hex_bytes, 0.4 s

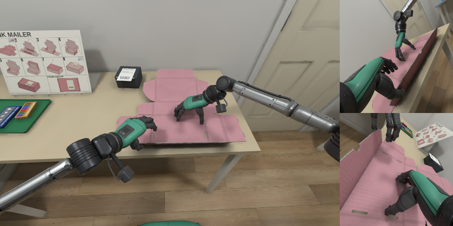R 88 494 404, -3 100 -4, -98 -2 19, 90, tips 16 -8 124, 21 96 126, 4 100 124, -12 99 122, -28 100 105. L -80 445 282, 23 91 34, -53 41 -74, 63, tips 15 -8 124, 21 -86 126, 4 -87 125, -12 -87 122, -28 -89 109. Base. Head -2 41. Camera 1290, 0 74 67, 100 0 0

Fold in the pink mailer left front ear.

8008008008008008003578007E07F97FF8107EF7FC8127FC8008008008008008007808807F27AF84F8AE52A800800800800800800800800800800800800800800800800800800800800
